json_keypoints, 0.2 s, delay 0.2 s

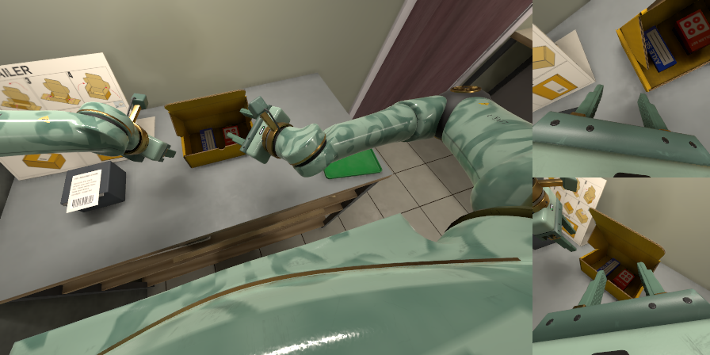R 472 -53 203, 81 45 -37, 58 -69 44, 56. L 537 173 118, 49 -5 -87, -60 -75 -29, 62. Base. Camera 139 -19 546, 45 -14 -88, -30 -96 0
{"right": {"points": [374.3, -106.9, 247.9, 450.1, -27.3, 186.6, 493.8, -79.6, 219.6]}, "left": {"points": [478.0, 179.4, 222.5, 512.6, 143.0, 106.1, 561.3, 204.0, 130.2]}, "base": [0.0, 0.0, 0.000]}

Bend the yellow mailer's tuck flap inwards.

{"right": {"points": [404.9, -106.9, 289.7, 466.5, -23.3, 218.6, 518.2, -61.7, 258.5]}, "left": {"points": [506.1, 180.8, 232.2, 515.3, 150.5, 109.5, 578.6, 197.9, 129.7]}, "base": [0.0, 0.1, 0.000]}
